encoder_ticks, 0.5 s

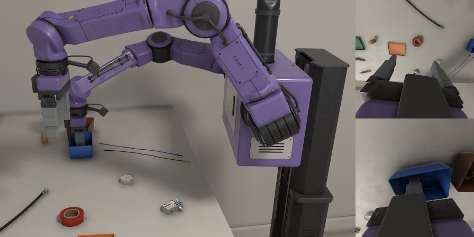R joints 101 24 57 67 -45 -82 49, 614 -180 27, 0 0 -100, 18 -98 0, 1. L joints 151 1 6 76 23 -90 32, 566 218 282, 0 0 -100, 0 -100 0, 94. Torso joints 711. Base. Camera 309 1093 652, -2 -93 -38, -100 2 2
3201,2324,2699,2813,1534,1117,2609,1,3766,2058,2113,2909,2309,1023,2412,94,711,0,0,2048

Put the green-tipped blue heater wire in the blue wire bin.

3213,2326,2700,2819,1542,1106,2614,15,3767,2058,2113,2910,2309,1024,2412,94,711,0,0,2048
